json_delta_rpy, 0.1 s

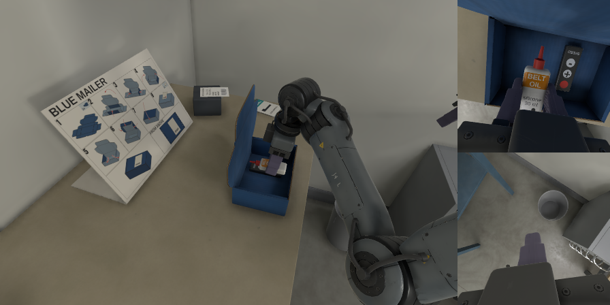R 405 -267 140, 42 -1 -91, 0 -100 1, 0. L 481 295 104, 9 11 -99, 75 -66 0, 33. Base. Camera 78 618 582, 68 -32 -66, -42 -91 2

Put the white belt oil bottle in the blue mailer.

{"left": {"position": {"x": 2.7, "y": 4.2, "z": -13.2}, "grip": 0.33}}
